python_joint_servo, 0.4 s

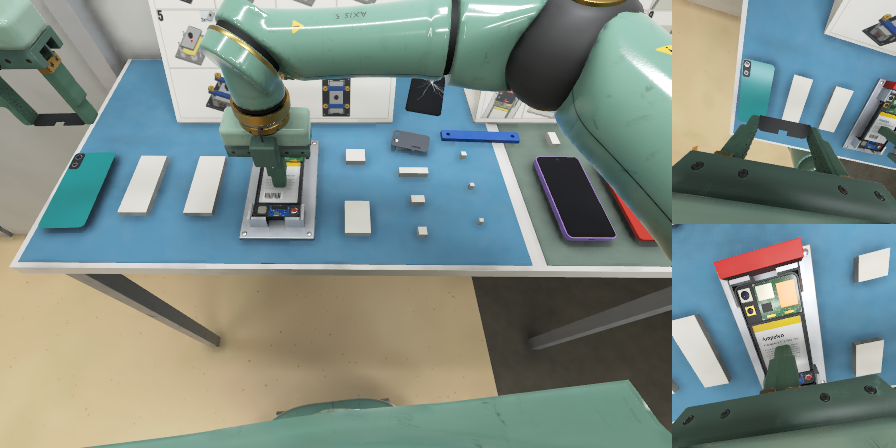R joints 101 2 -97 79 -121 100 -127, 502 49 862, 0 0 -100, -11 -99 0, 0. L joints 131 51 -117 94 139 -103 65, 538 313 984, 0 0 -100, -9 -100 0, 67. Torso joints 239. Base. Camera 176 -7 1257, 51 -5 -86, -11 -99 0
right.servo_j([1.761, 0.035, -1.691, 1.380, -2.109, 1.738, -2.218])
right.gripper.move(0.000)
left.servo_j([2.278, 0.891, -2.034, 1.638, 2.425, -1.790, 1.135])
left.gripper.move(0.067)
torso.move(0.239)
base.move(0.000, 0.000, 0.000)

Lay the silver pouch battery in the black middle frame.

right.servo_j([1.758, 0.031, -1.693, 1.362, -2.106, 1.735, -2.230])
left.servo_j([2.277, 0.890, -2.034, 1.635, 2.425, -1.790, 1.133])
left.gripper.move(0.063)
